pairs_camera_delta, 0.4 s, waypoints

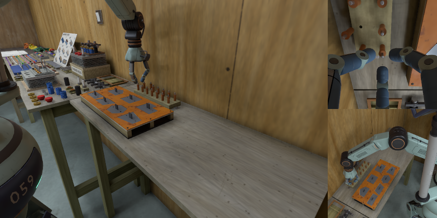R -124 -140 900, 2 91 42, -98 9 -15, 23, tips 0 -19 147, 17 10 146, -17 10 146. Base. Camera 289, -2 -91 -42

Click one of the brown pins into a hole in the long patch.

position x=+1 y=+25 z=+12 rotation rx=+0.1 ry=+0.0 rz=+0.0 grip=-10 thumb thumb_x=+0 thumb_y=+5 thumb_z=+0 index index_x=-4 index_y=-2 index_z=+0 middle middle_x=+4 middle_y=-3 middle_z=+0 | base forward=-1 left=+0 turn_left=+0.0
